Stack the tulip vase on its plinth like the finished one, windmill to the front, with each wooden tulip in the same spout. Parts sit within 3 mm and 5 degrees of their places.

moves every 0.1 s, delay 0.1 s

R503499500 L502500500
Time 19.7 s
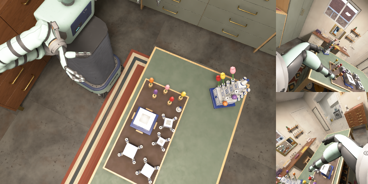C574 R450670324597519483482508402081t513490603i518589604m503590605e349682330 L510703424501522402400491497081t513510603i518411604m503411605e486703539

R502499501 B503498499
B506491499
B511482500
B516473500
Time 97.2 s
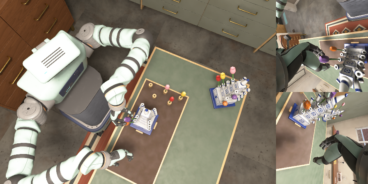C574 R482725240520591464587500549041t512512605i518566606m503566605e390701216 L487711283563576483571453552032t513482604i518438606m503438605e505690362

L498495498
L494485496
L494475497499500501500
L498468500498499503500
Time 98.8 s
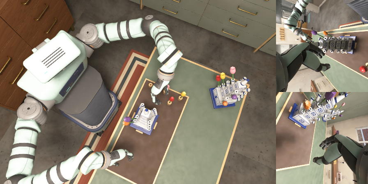C574 R482725240520591464587500549041t512512605i518566606m503566605e390701216 L528713308536589471574492567032t513483604i518438606m503438605e516707391

L528542514497498505500
L527543514498498505500
L523544512498499504500e499521522
L518543508498499503500
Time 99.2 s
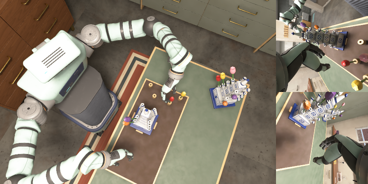C574 R482725240520591464587500549041t512512605i518566606m503566605e390701216 L538730313531590468573499569032t513483604i518438606m503438605e517719399

L512539505
L506534502500499501500
L503526500
L502519499
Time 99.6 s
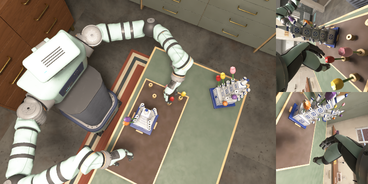C574 R482725240520591464587500549041t512512605i518566606m503566605e390701216 L541745315530590468572501570032t513483604i518438606m503438605e516727402

L501512499
L501505499
hold
hold
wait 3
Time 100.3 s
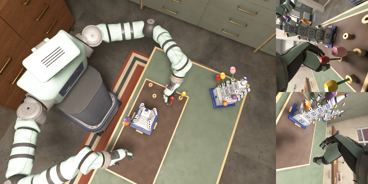C574 R482725240520591464587500549041t512512605i518566606m503566605e390701216 L541747315530590468572501570032t513483604i518438606m503438605e516728403

L501501498
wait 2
Lt500499500i500502500m500501500
Lt500495500i500508500m500507500
Li500506500m500511500
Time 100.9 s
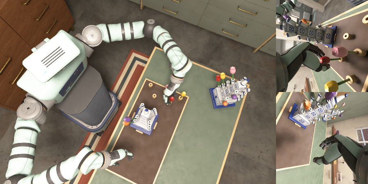C574 R482725240520591464587500549041t512512605i518566606m503566605e390701216 L540747314530590468572501570029t513482604i518440606m503440605e516728402

Li500506500m500505500
Lt499496500i500505500m500505500
hold
Lt500499499i500502499m500501499
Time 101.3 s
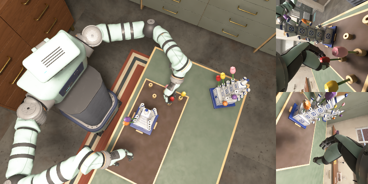C574 R482725240520591464587500549041t512512605i518566606m503566605e390701216 L540747314530590468572501570019t513478605i518446606m503447606e516728402

Lt501494498i500504498m500502499
Lt501490498i500506498
L502499499m500502499
L502495499t501491498i500506498m500503499
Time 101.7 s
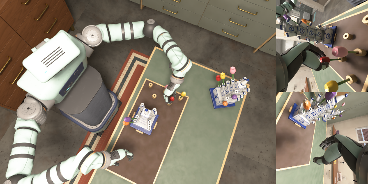C574 R482725240520591464587500549041t512512605i518566606m503566605e390701216 L541747314530590468572501570018t513477604i518446605m503447605e516728402

L501491499t501490498i499508498m500504499
L501487499
L502486500t501490497
L502487500
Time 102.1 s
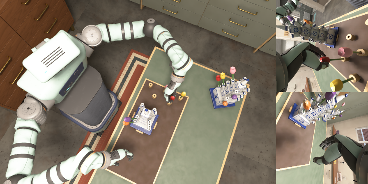C574 R482725240520591464587500549041t512512605i518566606m503566605e390701216 L540741314530590468572501570017t513477604i517447605m503448605e516725402

L499486499499501500500
L496484500498502499500
L488485501496504497500
L479489502494506496500
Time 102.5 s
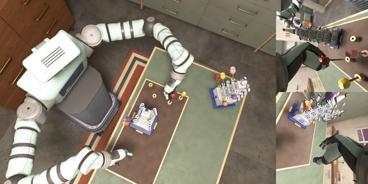C574 R482725240520591464587500549041t512512605i518566606m503566605e390701216 L536733315531587463575501566017t513477604i517447605m503448605e516723403

L472492504492508495500
L467492505491510494500
L465492505490511494500e492501527
L464491504489511494500
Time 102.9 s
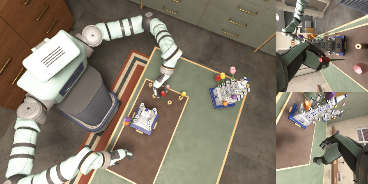C574 R482725240520591464587500549041t512512605i518566606m503566605e390701216 L523729316533579448583502556017t513477604i517447605m503448605e514725412

L463491504489511494500
L463491504489511494500
L466492504490511494500
L469492504491510494500
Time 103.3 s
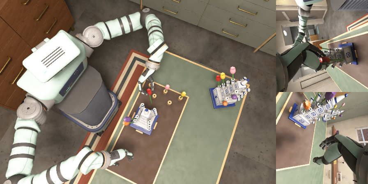C574 R482725240520591464587500549041t512512605i518566606m503566605e390701216 L505724318531564430591501540017t513477604i517447605m503448605e511727419

L473494502492508495500
L479498500493507497500
L487503498496505498500
L495508495498503499500
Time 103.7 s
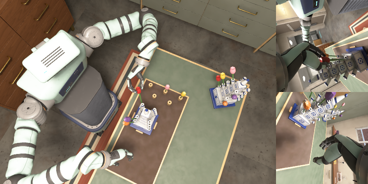C574 R482725240520591464587500549041t512512605i518566606m503566605e390701216 L496722319528557423594499533017t513477604i517447605m503448605e510730420

L500508495
hold
hold
hold
L501502498
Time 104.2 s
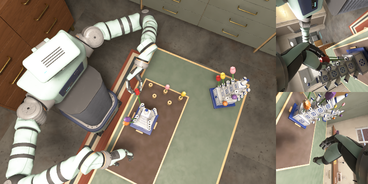C574 R482725240520591464587500549041t512512605i518566606m503566605e390701216 L496724318527556422595499532017t513477604i517447605m503448605e510732420

L502503497
L502504498
L501505498
L501505497
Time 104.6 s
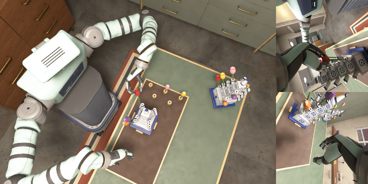C574 R482725240520591464587500549041t512512605i518566606m503566605e390701216 L496726317527556422595499532017t513477604i517447605m503448605e510733419

L502505497
L503505497
L502505497
L502504498
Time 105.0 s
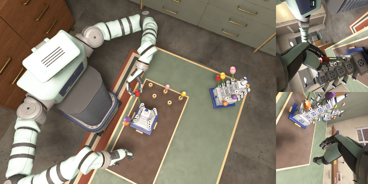C574 R482725240520591464587500549041t512512605i518566606m503566605e390701216 L496727316527556422595499532017t513477604i517447605m503448605e511734419

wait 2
L501501499
L501503498
L501504498
L502505497
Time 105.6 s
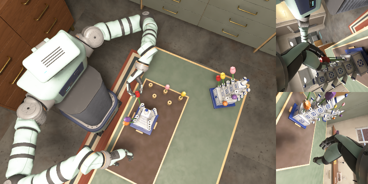C574 R482725240520591464587500549041t512512605i518566606m503566605e390701216 L497728315527556422595499532017t513477604i517447605m503448605e511735418

L504504496501500501500
L504504496502501502500
L503504497
L502505497
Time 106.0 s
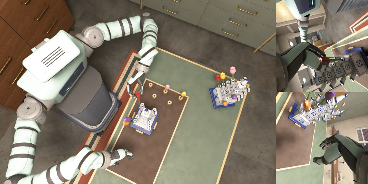C574 R482725240520591464587500549041t512512605i518566606m503566605e390701216 L497730314525558423595500531017t513477604i517447605m503448605e511735417

L502505497
L502504497
L502504497
L502505497
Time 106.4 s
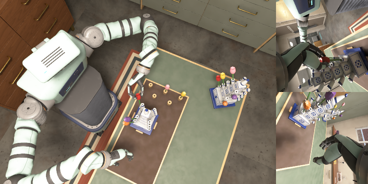C574 R482725240520591464587500549041t512512605i518566606m503566605e390701216 L498731313525558423595500531017t513477604i517447605m503448605e511736416

L502505498
L502504498
hold
hold
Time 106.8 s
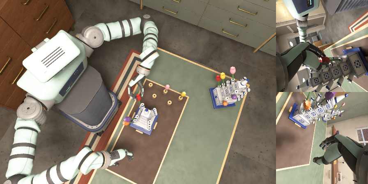C574 R482724240520591464587500549041t512512605i518566606m503566605e390701216 L498733313525558422595500531017t513477604i517447605m503448605e511737416

hold
Lt501493498i500505498m500502499
Lt500498500i500501500m500501500
Lt500501500i500499500m500499500
Lt500501500i500498500m500498500
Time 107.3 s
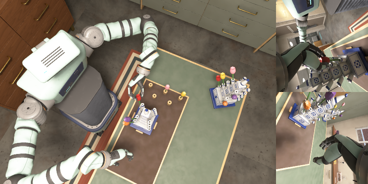C574 R482725240520591464587500549041t512512605i518566606m503566605e390701216 L498733313525558423595500531020t513478604i517445606m503447605e511737416

Lt500502500i500498500m500497500
L501501499t500502500i500497500m500497500
Lt500506500i500493500m500492500
Lt500504500i500494500
hold
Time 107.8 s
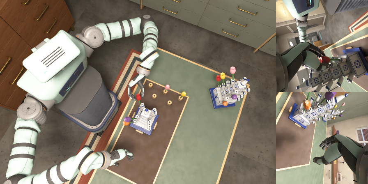C574 R482725240520591464587500549041t512512605i518566606m503566605e390701216 L498733313525558423595500531030t512483604i518439606m503440605e511737416

Lm501498500
L501498501
L499490505
L500482510500499500500
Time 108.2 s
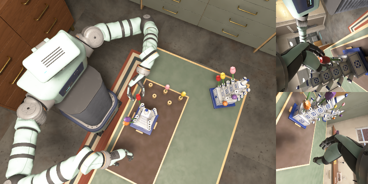C574 R482725240520591464587500549041t512512605i518566606m503566605e390701216 L497730314525558423595500531033t512483604i518438606m504438605e511736417

L507477514502497502500
L518480514505495503500
L534495509507493504500e497482509
L546508503509491506500e499488504
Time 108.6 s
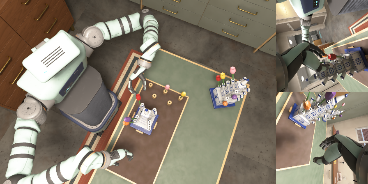C574 R482724240520591464587500549041t512512605i518566606m503566605e390701216 L505724320528564428593501538033t512483604i518438606m504438605e510728420

L550514499510489506500e501491498
L550516498510489506500e502493495
L549517499509489505500
L549517499509489505500
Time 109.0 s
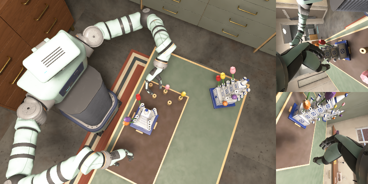C574 R482725240520591464587500549041t512512605i518566606m503566605e390701216 L524729320531575441586503550033t512483604i518438606m504438605e512727415

L550517498510489506500
L550518498510490505500
L548517498509490504500
L542517498508491504500
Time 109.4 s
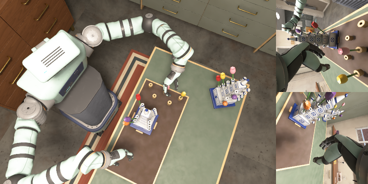C574 R482725240520591464587500549041t512512605i518566606m503566605e390701216 L545737321532585457578503563033t512483604i518438606m504438605e516726405

L530519498506493503500
L518520498504495501500
L509519499
L504515499
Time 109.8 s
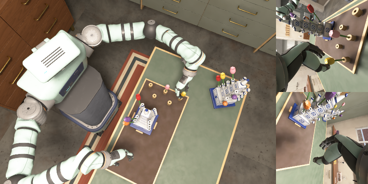C574 R482725240520591464587500549041t512512605i518566606m503566605e390701216 L556744321531589467572501570033t512483604i518438606m504438605e517727399

L502508499
hold
hold
Lt500496500i500505500m500504500
Lt500490500i500506500m500510500
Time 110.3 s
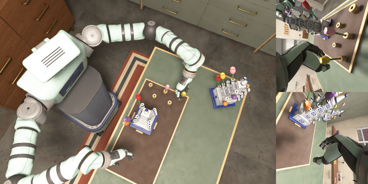C574 R482725240520591464587500549041t512512605i518566606m503566605e390701216 L556747321532589467572500570032t512483604i518439606m504439605e516728400

Lt500490500i500506500m500505500
Lt500496500i500506500m500506500
Lt500501500i500502500m500501500
Lt501498499i500504499m500503499
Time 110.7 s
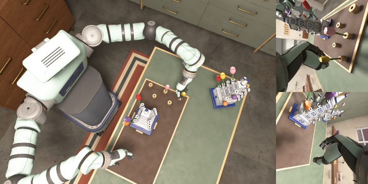C574 R482725240520591464587500549041t512512605i518566606m503566605e390701216 L556747321532589467572500570020t512477605i518444606m504445606e516728400

L502502499t501491498i500505498
Lt501488497i500506498m500503498
L502500499t501490497m500503499
L502497499t501490497i500507498m500504499
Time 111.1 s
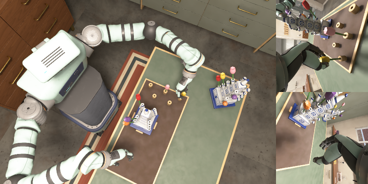C574 R482725240520591464587500549041t512512605i518566606m503566605e390701216 L556747321532589467572500570017t512476604i518445605m504446605e517728400

L502493499
L502489499
L502487499i499507498
L502487499
